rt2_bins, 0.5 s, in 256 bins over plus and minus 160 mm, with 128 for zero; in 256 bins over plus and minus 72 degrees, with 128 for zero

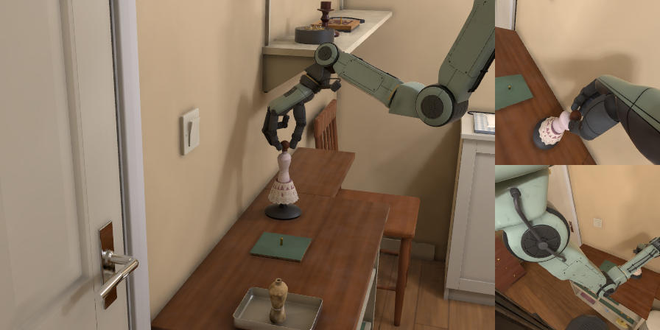R 622 -139 209, 0 0 -100, 89 46 0, 20, tips 19 37 148, 30 76 149, 8 76 149, -13 49 77. Camera 219 1504 713, 28 -90 -32, -95 -30 1

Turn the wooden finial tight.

0 128 128 125 128 128 93 248 128 132 126 127 125 127 128 125 127 128 129 125
